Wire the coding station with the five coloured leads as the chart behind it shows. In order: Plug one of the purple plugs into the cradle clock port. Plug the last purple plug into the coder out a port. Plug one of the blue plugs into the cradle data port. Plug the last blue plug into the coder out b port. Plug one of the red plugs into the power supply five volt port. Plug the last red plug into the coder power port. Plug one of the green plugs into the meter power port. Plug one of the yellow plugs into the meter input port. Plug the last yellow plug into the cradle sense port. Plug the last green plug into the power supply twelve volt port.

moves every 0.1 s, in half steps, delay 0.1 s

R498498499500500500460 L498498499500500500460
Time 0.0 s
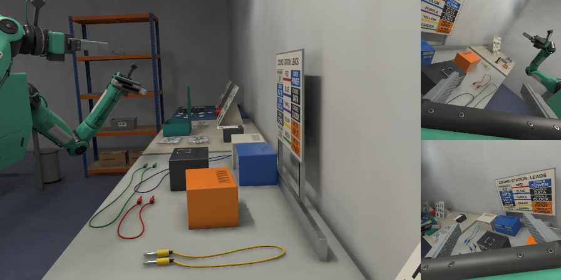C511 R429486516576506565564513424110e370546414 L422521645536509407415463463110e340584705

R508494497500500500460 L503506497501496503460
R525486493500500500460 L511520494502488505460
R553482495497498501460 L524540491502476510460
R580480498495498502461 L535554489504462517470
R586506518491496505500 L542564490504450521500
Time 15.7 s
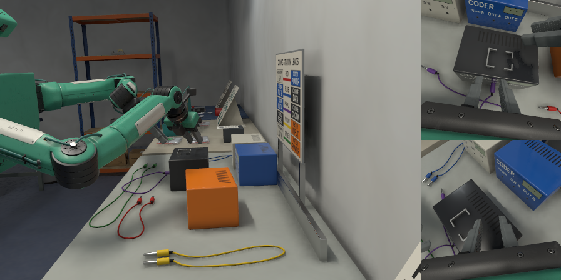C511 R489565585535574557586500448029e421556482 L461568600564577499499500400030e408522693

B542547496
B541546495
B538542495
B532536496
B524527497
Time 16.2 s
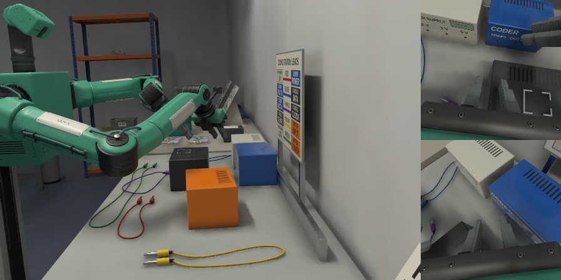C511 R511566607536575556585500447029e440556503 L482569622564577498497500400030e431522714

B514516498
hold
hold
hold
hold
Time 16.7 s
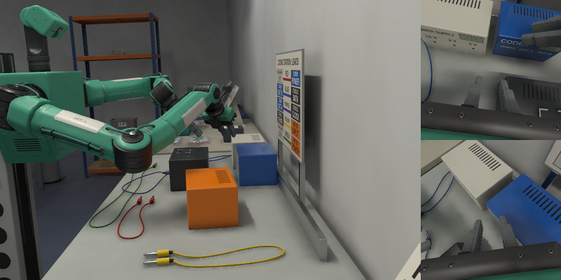C511 R517565612536575556584499446029e446556510 L489568628564577498496500400030e439522721

hold
hold
hold
hold
R504498491500498500500 L489504504498492504500
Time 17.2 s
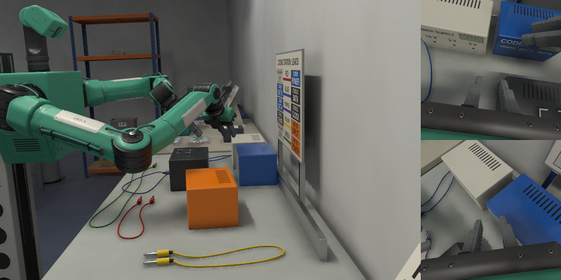C511 R517566613536575556584500446029e446556510 L489569628564577498496500400030e438522721

R513496484500496500500 L482512512494482508500
R525494474500492500500 L472520518489466515500
R533494464500486500500 L465524524485454520500
R543492451500480500500 L461528524483444523500
R549490443497476501500 L462526523483442525500e505518493
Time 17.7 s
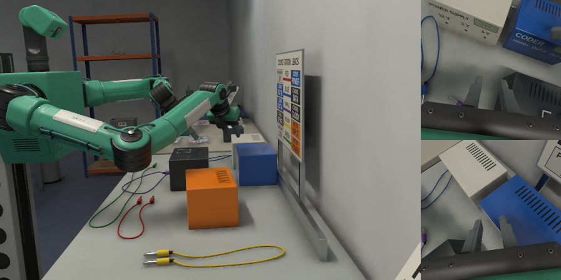C511 R522565608532575558587500451029e446554509 L484573632556583505518494402030e439525721

R552490442497474501500 L461526520482440527500
R550492445498472499500 L463524521482440527500
R546496450500474500500 L463526519482440527500
R536502457500478500500 L464526517483440525500
R529508464498484499500 L465530515483440525500
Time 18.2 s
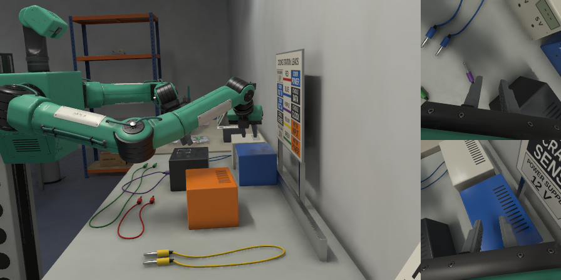C511 R535564594518576563596500473029e449548512 L475580638529595513568489427030e438531721

R520514474498488499500 L468532512483444525500e487526514
R512516483 L476536509486452522500
R507512490500498500500 L482536507488462517500
R502508496 L488534503493478510500
L492530503
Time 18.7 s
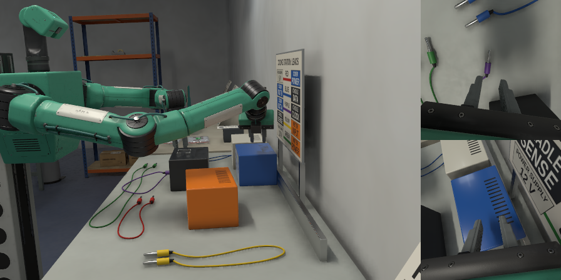C511 R541567587511576564598500482029e450546516 L468589641504600508594499467030e435538725

L496518500
hold
hold
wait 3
R497496501
L498496499
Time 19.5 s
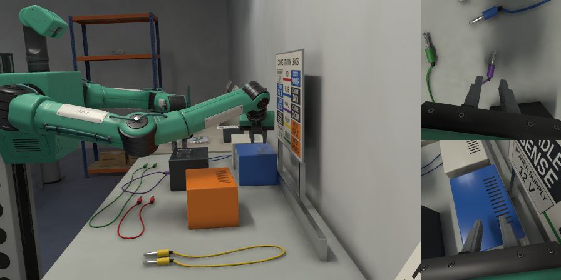C511 R541568587511576563598500482029e450546516 L467593641502600507595500470030e434540725

hold
hold
hold
L499506502
L499516506
L499528513
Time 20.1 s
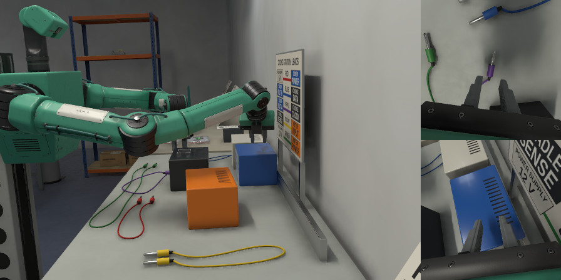C511 R541568588512576564598500482029e451546516 L467593641502600507595500470030e434540725

L500536515
L500538511500502500500
L499536502
L497524497
L498516495
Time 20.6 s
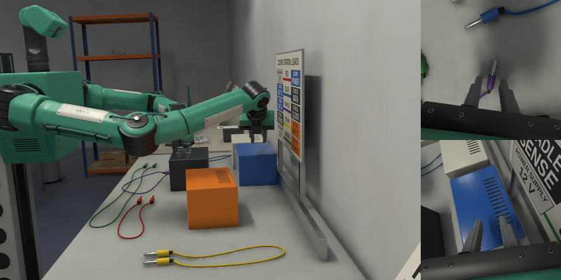C511 R541568588512576563598500482029e451546516 L468602644502600507595500469030e432545727

L498510495
L497508497
L499504497
L498500499
L498500499501500498471
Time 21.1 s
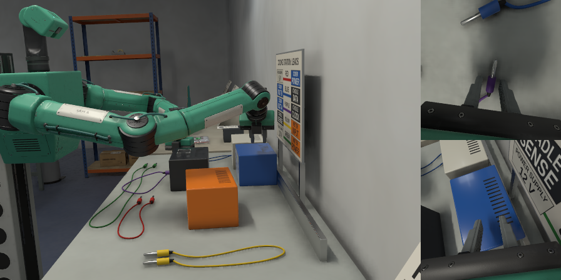C511 R541568588512576563598500482029e451546516 L468605643502600507595500469029e432546726

hold
hold
hold
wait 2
L500478500
L503454499
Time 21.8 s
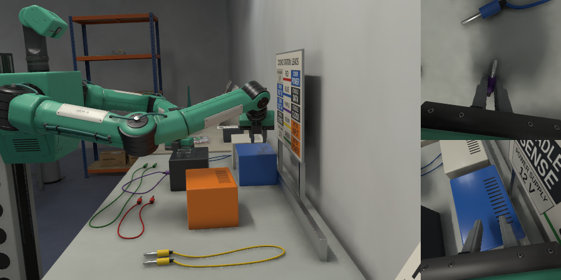C511 R541568588512576563598500482029e451546516 L467605643502600507595500469013e432546726

L516420498502510496500
L529400498504520495500e517450492
L547394497505532493500e522440484
L561400494507540490500
L567414486509546489500
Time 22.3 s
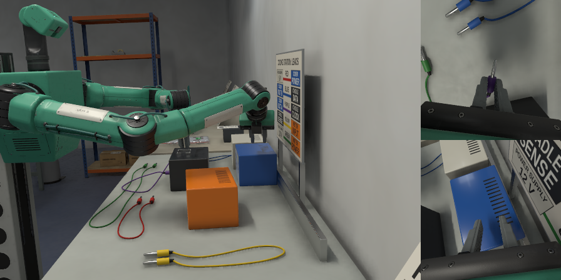C511 R541567588512576563598500482029e451546516 L474586643507599508590497457013e435536725

L569424471510550487500
L562444448510554487500
L557462429509554484500
L551476413509552484500
R496498498 L550482404508552486500
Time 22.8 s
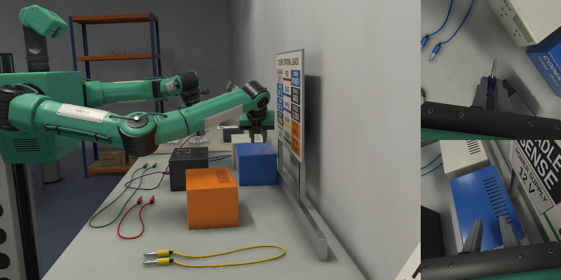C511 R541568588512576563598500482029e451546516 L491569633522597510561495421013e444526713

L548486401508552486500
L547492403508550486500
L542512409508550486500
L535536424507548488500
L521560452505536489500
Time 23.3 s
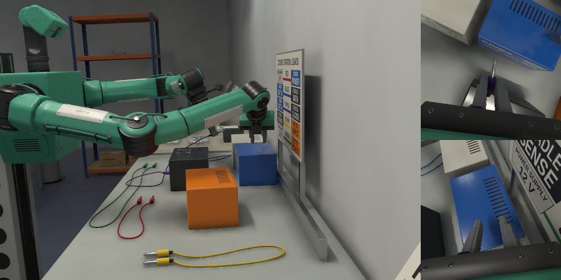C511 R541568587512576564598500482029e450546516 L504567608536593505519498402013e452523693

L510570478503522493500e503534488
L501564494502512496500e501530498
L498544499e498522499
L497524501e499514502
Le498504499
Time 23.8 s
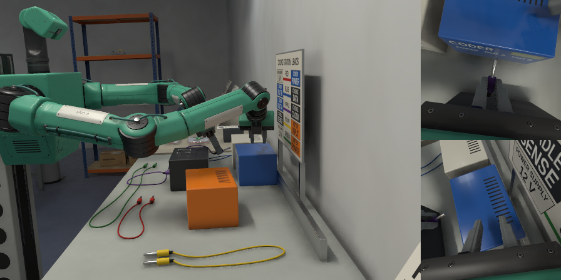C511 R541568587511576563598500482029e450546516 L507582602541591500499501400013e453530690

hold
hold
hold
hold
R496506498 L502494501499500506500
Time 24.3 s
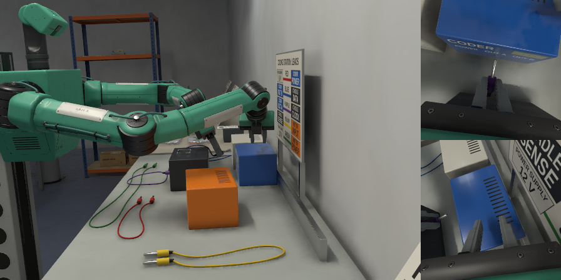C511 R541568587512576564598500482029e450545516 L507583602541591500499500400013e453530690

R494518498498500499500 L506490501498500514500
R495528496 L512486498499500528500
R496530498 L510488498500500539500
R496526498 L503506497499502541500
R496520498 L498530499498502534500
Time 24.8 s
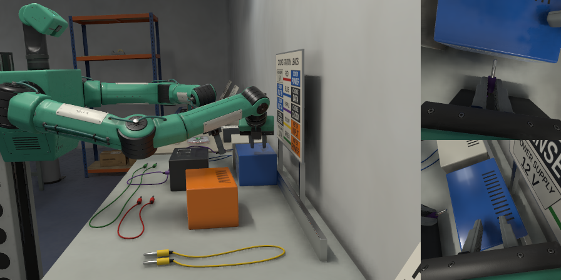C511 R541573587512577563598500482029e450548515 L509581602523597500500500400013e454530685

R496518500 L497550501499500522500
R495518502 L498554499
R495522502 L500550500
R493528501 L502542501
R493530501 L504528502
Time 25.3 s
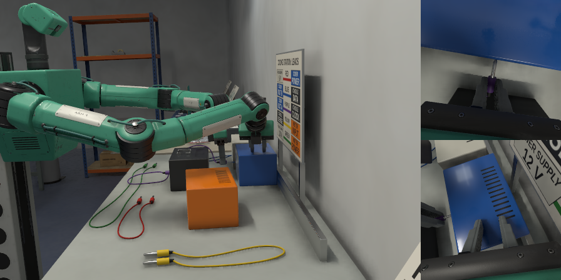C511 R541576587512576564598499482029e449550515 L509592601506600499499499400013e455536680

L504518502
L502508501
hold
L501498498
hold
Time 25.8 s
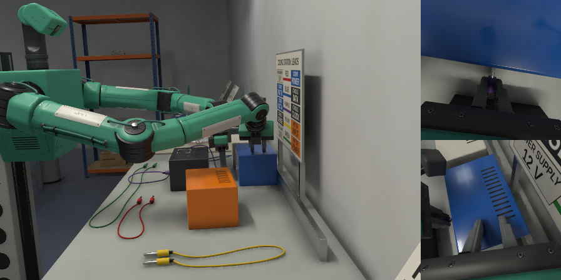C511 R541576587513575564598499482028e449550515 L510597601507600499499499400013e455538680

hold
hold
hold
L499500502
L501500503
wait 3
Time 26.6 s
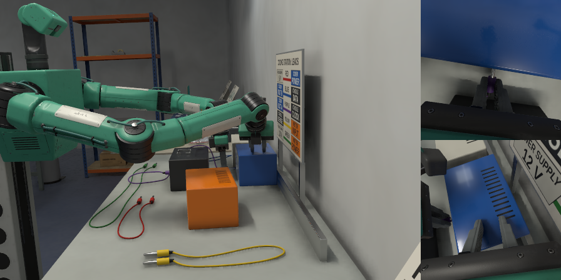C511 R540576587513575565598499482028e449550515 L510597602507600499499499400013e455538680

L502500501
L504500500
L508500501
L509498500
L511498500
L511498500
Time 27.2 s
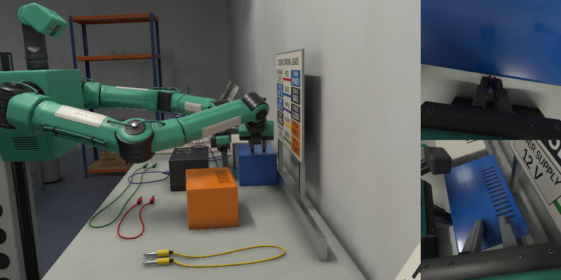C511 R540576587513575565598499482028e449550515 L512597601507600499499499400013e455538679

L510500502
hold
hold
hold
L506498502
L512498503
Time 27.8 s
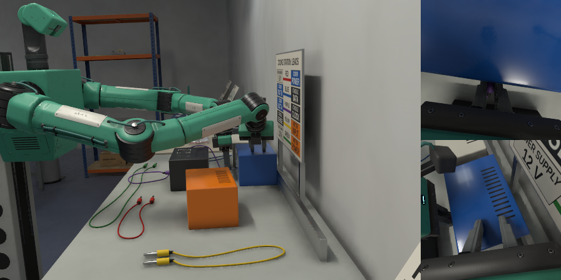C511 R540576587513575565598499482028e449550515 L513597601507600499499499400013e455538677

L519500502
L523500501
L525500502
L525500502
L529500504
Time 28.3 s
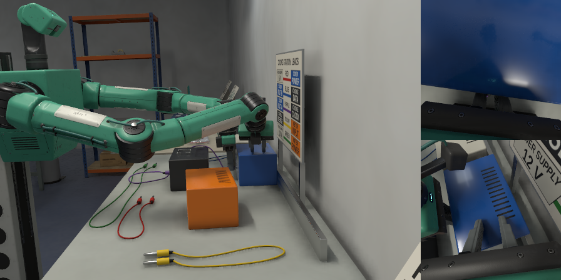C511 R540576587513575564598499482028e449550515 L517597601506600499499499400013e455538675

L527500503
L523500503
hold
hold
L507500503
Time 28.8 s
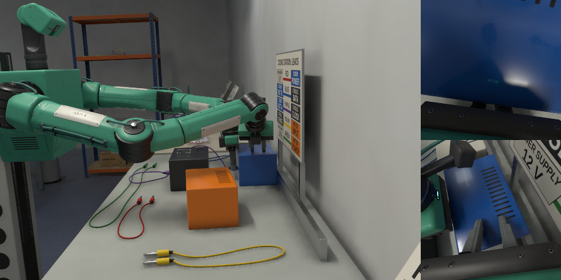C511 R540576587513575564598499482028e449550515 L519597601505600500499500400013e456538672

L499500502499500497517
hold
L497498501
L497498501501500498500
R493526501 L497496501
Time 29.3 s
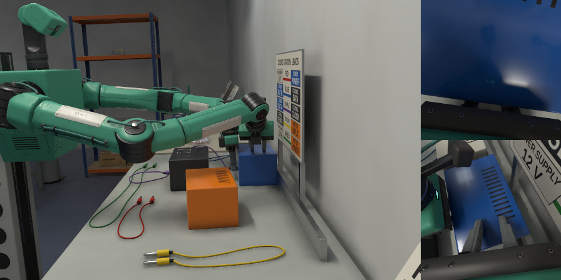C511 R541576587513575565598499482029e449550515 L519597601506600499499499400030e456538674

R492502503498500499500 L497480501
R487474505 L493458506498502499500
R467454516499500497500 L486438518494520499500
R445444526 L477432532487538499500
R420464539 L470442544484552497500
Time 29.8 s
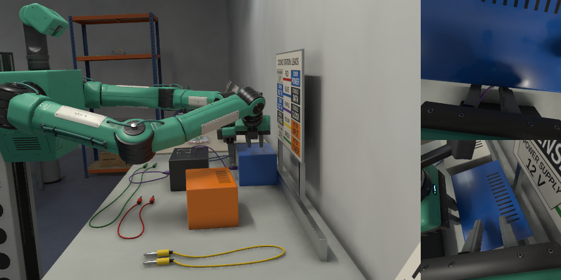C511 R537570589514575564598498481029e448549512 L517588604507600496490497401030e455534678

R406480546499498502500 L468460554484558497500
R400490548 L469472556481560498500
R400492550499500502500 L468476554481562498500
R398490549499500502500 L466480553481562498500
R399490547e492520494 L467480551481562498500
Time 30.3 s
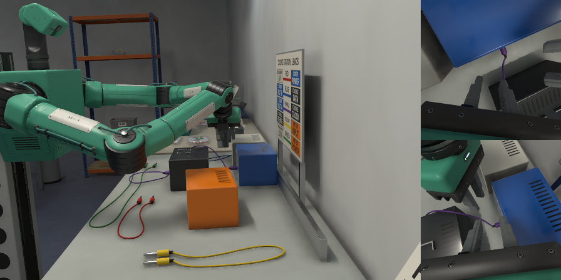C511 R512565601513576563598498481029e444554503 L510578617502597478441483421030e450534700

R406492546499498502500 L467488551481562498500
R416496542 L468494549481562498500
R431506533499500502500 L469496552481562498500
R446514524 L467498551481564498500
R465518515 L467496551482564496500
